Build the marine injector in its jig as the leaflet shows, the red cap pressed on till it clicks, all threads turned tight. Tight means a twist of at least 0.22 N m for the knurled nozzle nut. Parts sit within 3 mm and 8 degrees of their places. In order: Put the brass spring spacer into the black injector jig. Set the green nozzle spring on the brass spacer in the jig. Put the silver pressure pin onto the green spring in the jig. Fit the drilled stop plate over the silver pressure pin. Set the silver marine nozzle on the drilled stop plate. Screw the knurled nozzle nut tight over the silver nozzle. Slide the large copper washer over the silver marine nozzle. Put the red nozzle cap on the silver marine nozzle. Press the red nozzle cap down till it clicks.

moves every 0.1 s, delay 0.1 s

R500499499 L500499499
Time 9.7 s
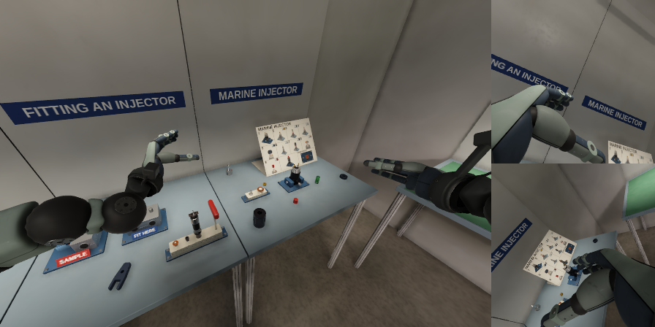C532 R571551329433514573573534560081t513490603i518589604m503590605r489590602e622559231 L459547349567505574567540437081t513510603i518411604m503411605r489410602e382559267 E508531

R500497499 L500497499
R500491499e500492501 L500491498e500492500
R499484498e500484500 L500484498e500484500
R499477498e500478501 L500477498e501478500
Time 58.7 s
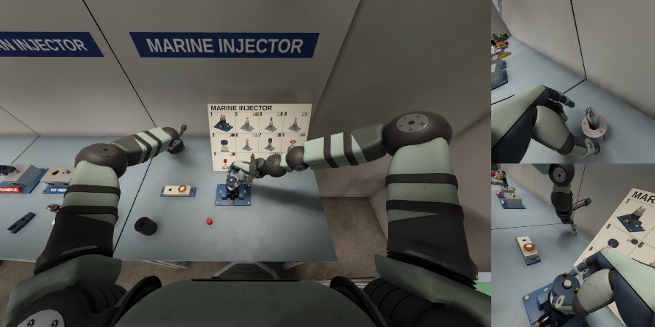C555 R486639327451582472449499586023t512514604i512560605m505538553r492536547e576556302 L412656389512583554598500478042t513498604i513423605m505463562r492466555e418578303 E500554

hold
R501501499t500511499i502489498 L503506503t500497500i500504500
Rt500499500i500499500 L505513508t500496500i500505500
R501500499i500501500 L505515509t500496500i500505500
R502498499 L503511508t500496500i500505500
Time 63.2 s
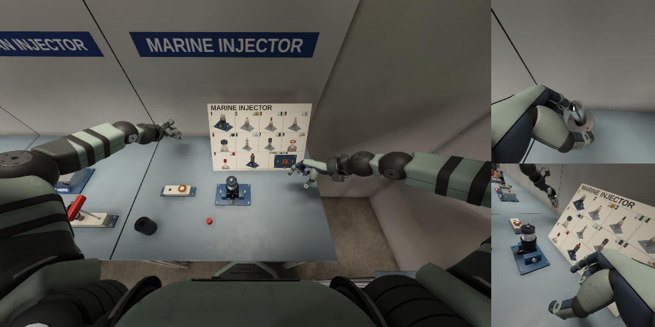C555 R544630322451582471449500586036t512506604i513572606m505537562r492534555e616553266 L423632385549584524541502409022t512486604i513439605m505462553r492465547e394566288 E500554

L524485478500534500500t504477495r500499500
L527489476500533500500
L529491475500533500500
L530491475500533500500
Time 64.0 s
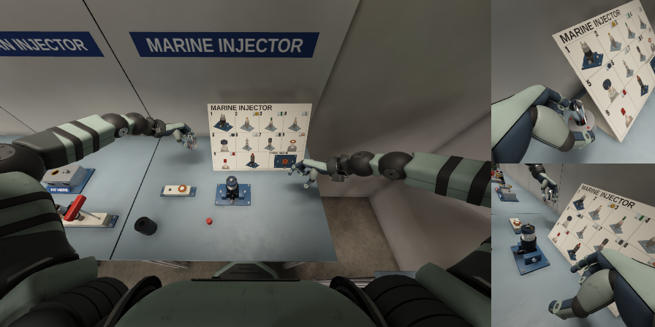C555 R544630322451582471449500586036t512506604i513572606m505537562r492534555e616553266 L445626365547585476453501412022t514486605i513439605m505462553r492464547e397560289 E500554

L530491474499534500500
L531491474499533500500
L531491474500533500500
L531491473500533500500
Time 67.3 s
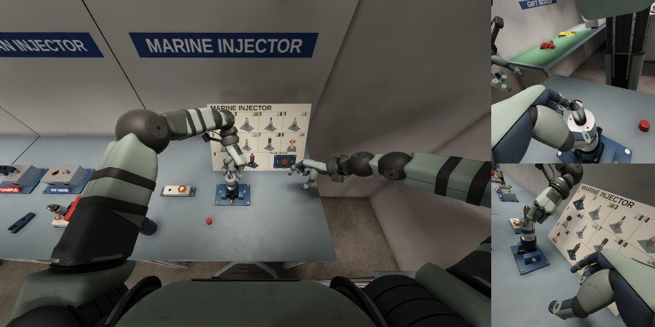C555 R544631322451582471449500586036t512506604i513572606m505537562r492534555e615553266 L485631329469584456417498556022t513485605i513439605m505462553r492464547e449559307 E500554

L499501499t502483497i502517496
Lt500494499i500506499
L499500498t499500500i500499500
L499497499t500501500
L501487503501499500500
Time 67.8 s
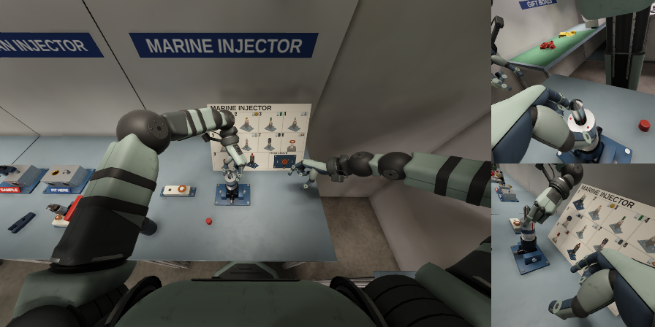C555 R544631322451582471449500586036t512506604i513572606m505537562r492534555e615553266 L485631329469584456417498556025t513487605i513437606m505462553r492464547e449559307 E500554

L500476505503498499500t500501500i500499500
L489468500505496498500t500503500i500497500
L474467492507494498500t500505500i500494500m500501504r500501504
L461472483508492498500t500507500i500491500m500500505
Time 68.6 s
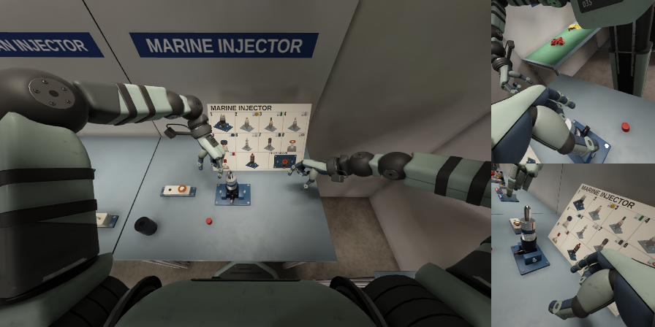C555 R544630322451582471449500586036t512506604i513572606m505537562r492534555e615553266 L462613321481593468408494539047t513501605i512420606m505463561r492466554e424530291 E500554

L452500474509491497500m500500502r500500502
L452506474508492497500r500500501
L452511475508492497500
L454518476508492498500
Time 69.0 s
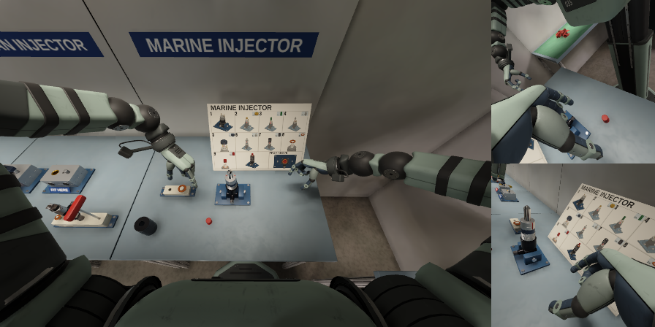C555 R544630323451582471449500586036t512506604i513572606m505537562r492534555e615553266 L442615311489597479404495526051t513504605i513417606m505463563r492466555e409523276 E500554

L457523477508492498500
L459527478508492498500
L461530479508492498500
L462532480507493498500
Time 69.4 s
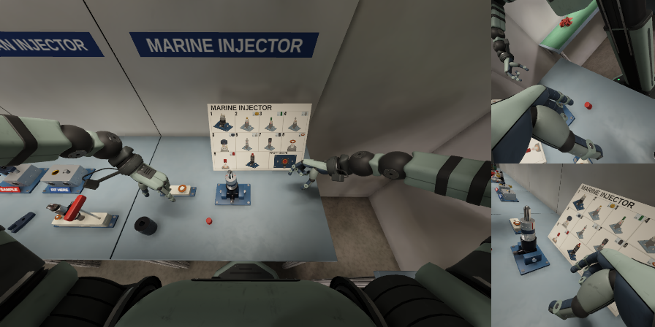C555 R544630323451582471449500586036t512506604i513572606m505537562r492534555e615553266 L425627302494599489401496514051t513504605i513417606m505463563r492466555e399525267 E500554

L463533481507493498500
L466531482507494499500
L470527484506494499500e479519488
L477521487505495499500
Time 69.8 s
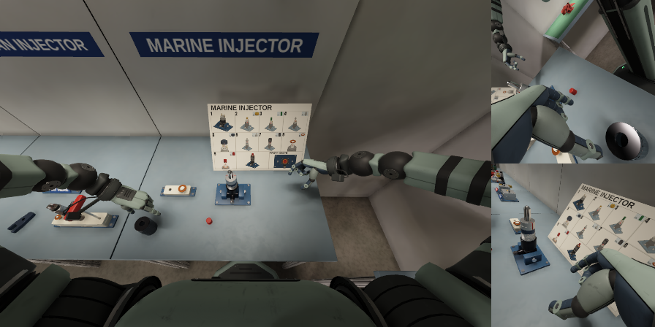C555 R544630323451582471449500586036t512506604i513572606m505537562r492534555e616553266 L412639296497600498400498506051t513504605i513417606m505463563r492466555e390533262 E500554

L483515490503497499500
L491508494
L498502498501499500500
L501499500
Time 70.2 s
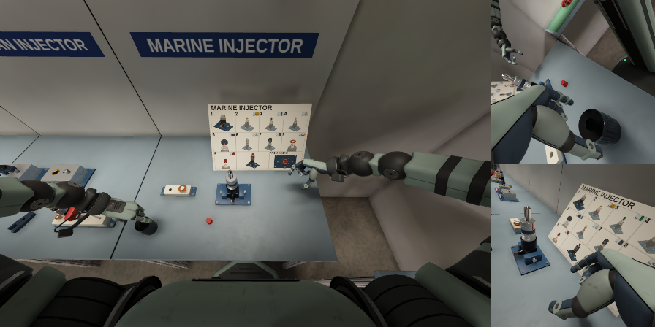C555 R544630323451582471449500586036t512506604i513572606m505537562r492534555e616553266 L406645293499600501400499502051t513504605i513417606m505463563r492466555e387536260 E500554

L501499499500500500500
hold
hold
hold
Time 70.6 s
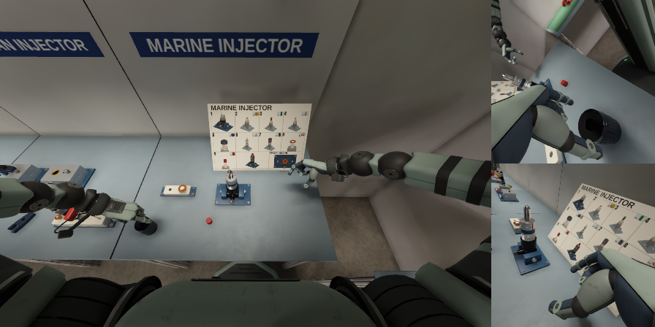C555 R544630323451582471449500586036t512506604i513572606m505537562r492534555e616553266 L406645293499600501400499501051t513504605i513417606m505463563r492466555e386536260 E500554

hold
L501499500
L502499500
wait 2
L500499499
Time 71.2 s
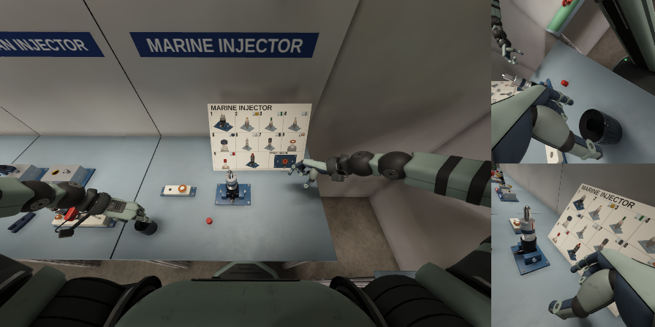C555 R544630323451582471449500586036t512506604i513572606m505537562r492534555e615553266 L406644293499600501400499501051t513504605i513417606m505463563r492466555e386536260 E500554

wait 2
Lt500501500i502498500m499499510
Lt500504499i504496499m499488529
Lt500506499i506495499m499469539
Li505496499m501452531
Lt500503499m501463514
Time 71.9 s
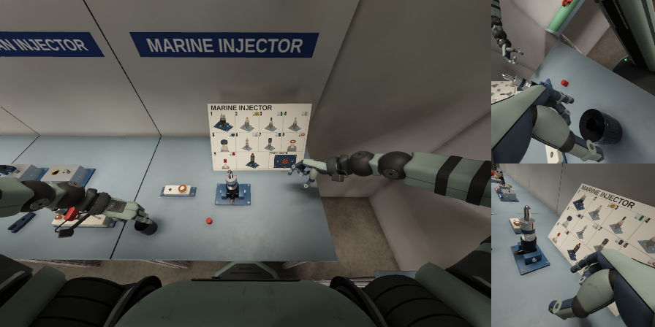C555 R544630323451582471449500586036t512506604i513572606m505537562r492534555e615553266 L406644293499600501400499501072t513509604i518413605m504435604r492466555e386536260 E500554

Lm501477501
Lm500489499
hold
Lm500497500
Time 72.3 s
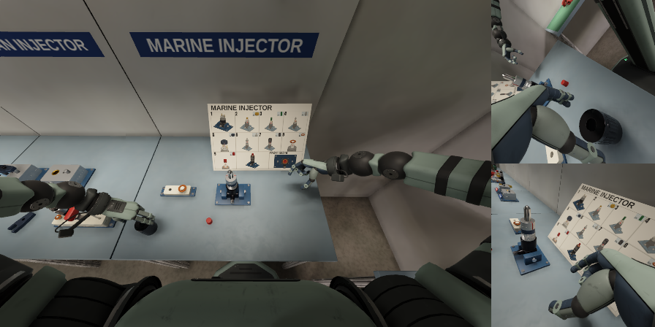C555 R544630323451582471449500586036t512506604i513572606m505537562r492534555e615553266 L406644293499600501400499501081t513510603i520411604m505412605r492466555e386536260 E500554

hold
L500503499t500492501i500503501m500504500
L500511499t500490501i500505501m500505500
L500517499m500505500
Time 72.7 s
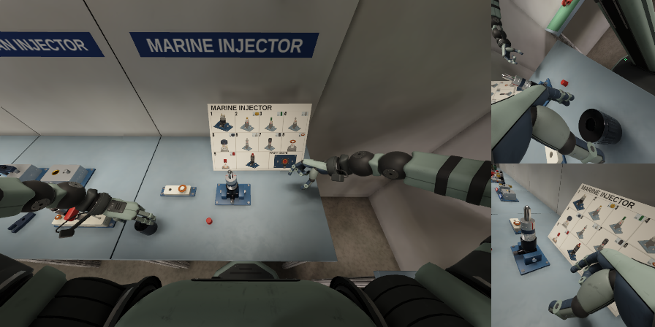C555 R544630323451582471449500586036t512506604i513572606m505537562r492534555e615553266 L406648293499600501400499501075t513502604i519415605m505414605r492466555e386537261 E500554

L500519499t500494500i500505500m500505500
L500517499501500500500t500494500i500505500m500505500
L500514498t500493500i500504500m500505500
L500509498t500493500i500504500m500505500
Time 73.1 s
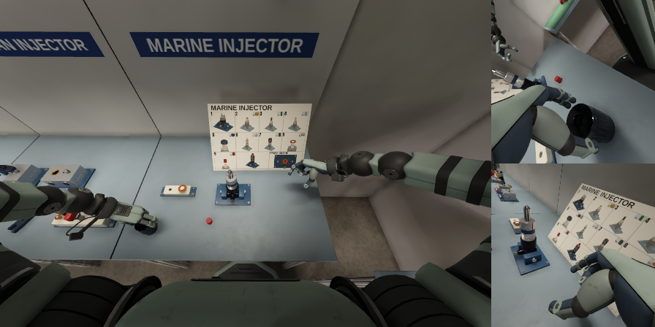C555 R544630323451582471449500586036t512506604i513572606m505537562r492534555e616553266 L406655293499600502400499501062t513495604i519421605m505420605r492466555e384543264 E500554

Lt500493500i500504500m500505500
Lt500494500i500504500m500505500
Lt500499500i501504500m500505500
Li501504500m500505500
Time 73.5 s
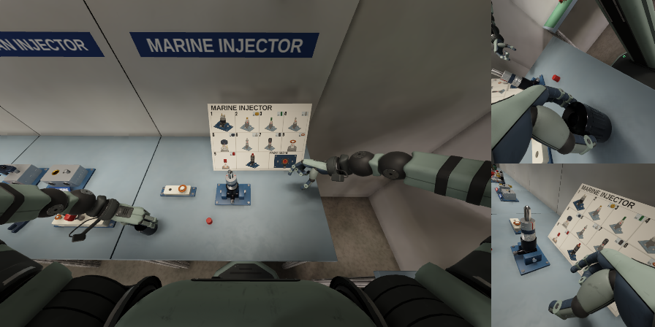C555 R544630323451582471449500586036t512506604i513572606m505537562r492534555e616553266 L406655293499600502400499501053t513491604i520425605m505426605r492466555e384544264 E500554

Li500505500m500505500
Li500505500m500505500
Li500505500m500505500
Li500505500m501500500
Li499500500m501500500
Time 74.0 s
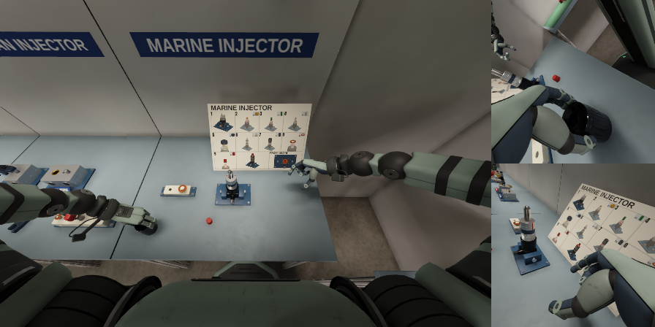C555 R544630323451582471449500586036t512506604i513572606m505537562r492534555e615553266 L406655293499600502400499501049t513493604i520432606m505431605r492466555e384544264 E500554

Lt500491500i499502500m500503499r500500499
Lt501484499i499505500m500507499r500500497
Lt501481498i500508499m500509498
Li500509499
Lt501482497i499510499m500510498r500500498
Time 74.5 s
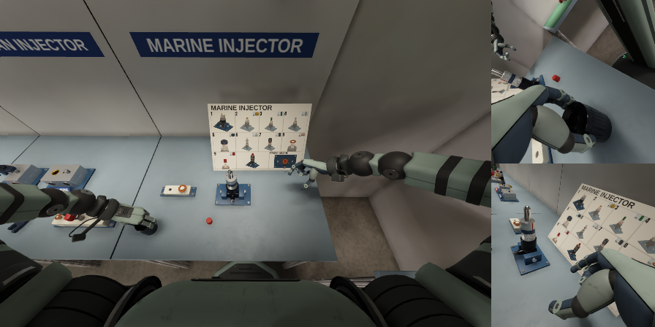C555 R544630323451582471449500586036t512506604i513572606m505537562r492534555e616553266 L406655293499600502400499501046t513490605i520432605m506431605r492466552e384544264 E500554

L502494500i499509499r500500498
L503484500r500500498
L509475503
L519468508r500500498e508480493
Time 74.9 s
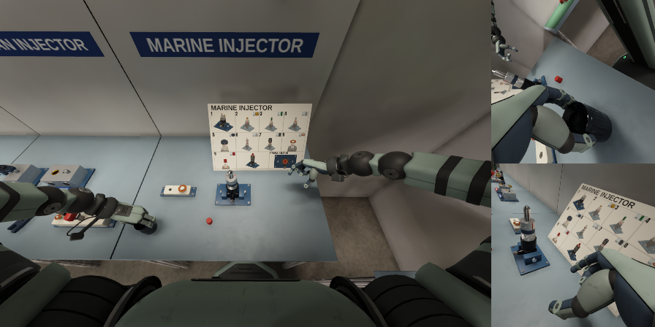C555 R544630323451582471449500586036t512506604i513572606m505537562r492534555e616553266 L408648294499600502400499501045t513490604i520432605m505432605r492466550e386540263 E500554

L530466512
L538469515
L541472517r500499498
L542472518
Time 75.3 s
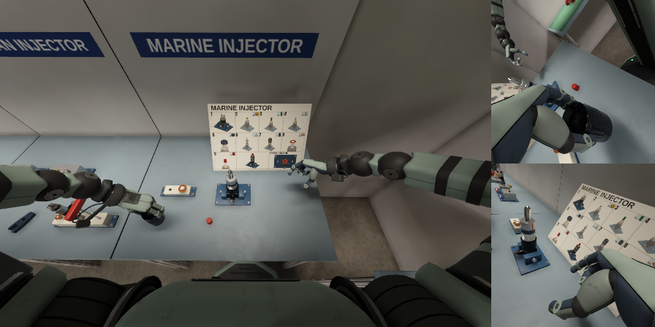C555 R544630323451582471449500586036t512506604i513572606m505537562r492534555e615553266 L422638300499600502400499501045t513490604i520432605m505432605r492466548e390532263 E500554

L541472518
L541472517
L541472517r500499499
L541472517
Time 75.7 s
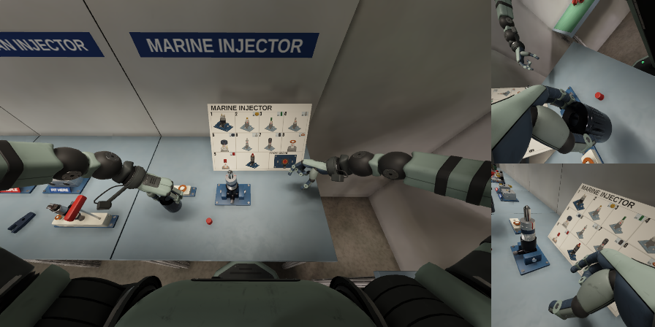C555 R544630323451582471449500586036t512506604i513572606m505537562r492534555e615553266 L439626308499600502400499501045t513490604i520432605m505432605r492465547e397527266 E500554

L541472518
L541473518
L541473518e518494514
L541472517
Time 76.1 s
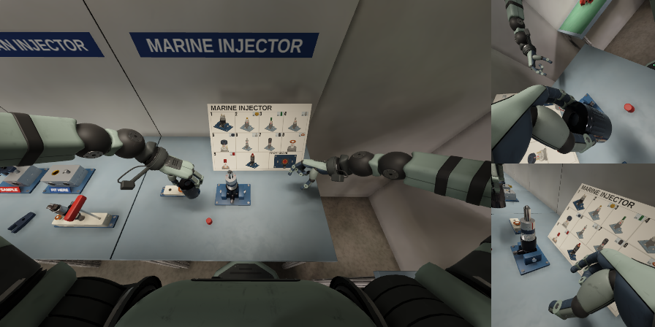C555 R544630323451582471449500586036t512506604i513572606m505537562r492534555e615553266 L457615316499600502400499501045t513490604i520432605m505432605r492464546e404523271 E500554

L540472517
L540472518
L541476518
L542483518
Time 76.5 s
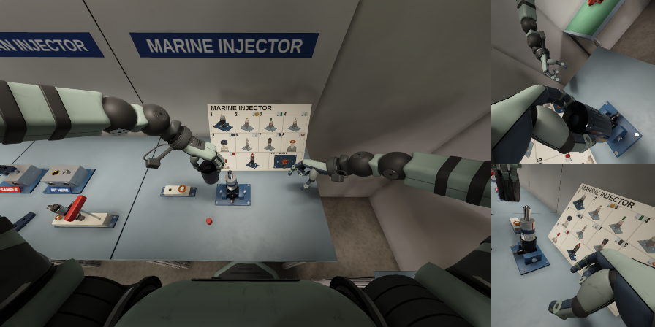C555 R544631323451582471449500586036t512506604i513572606m505537562r492534555e615553266 L477604325499600502400499501045t513490604i520432605m505432605r492464546e414520276 E500554

L535499515
L522518509
L509528503
L501526499
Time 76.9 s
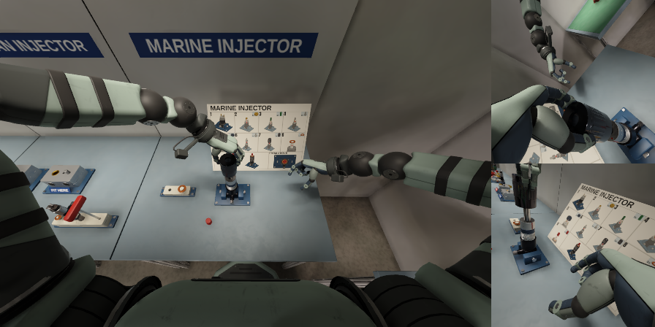C555 R544631322451582471449500586036t512506604i513572606m505537562r492534555e615553266 L485611329499600502400499501045t513490604i520432605m505432605r492464546e422523284 E500554

L498516498500489499500
L499506499500470500500
L499500499500456500500e495492489
L499498498501451500500
